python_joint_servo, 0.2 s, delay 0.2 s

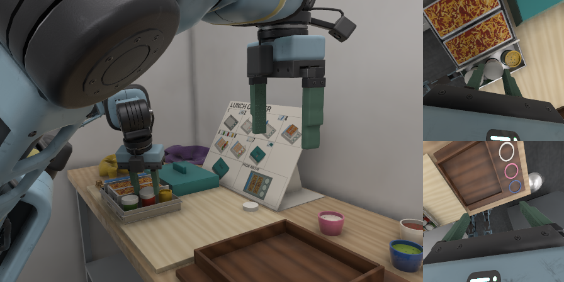R joints -3 137 57 87 128 -102 36, 481 -307 295, 0 0 -100, 0 -100 0, 110. L joints 142 37 -98 131 99 -96 152, 385 166 80, 13 22 -97, 86 -50 1, 41. Torso joints 362. Base. Camera 214 -699 380, 38 90 -20, 92 -39 -3
right.servo_j([-0.047, 2.385, 0.988, 1.524, 2.232, -1.782, 0.628])
right.gripper.move(0.110)
left.servo_j([2.470, 0.644, -1.708, 2.285, 1.728, -1.670, 2.650])
left.gripper.move(0.041)
torso.move(0.362)
base.move(0.000, 0.000, 0.000)

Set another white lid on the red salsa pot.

right.servo_j([-0.047, 2.386, 0.988, 1.524, 2.232, -1.781, 0.629])
left.servo_j([2.434, 0.736, -1.675, 2.275, 1.752, -1.611, 2.563])
left.gripper.move(0.039)
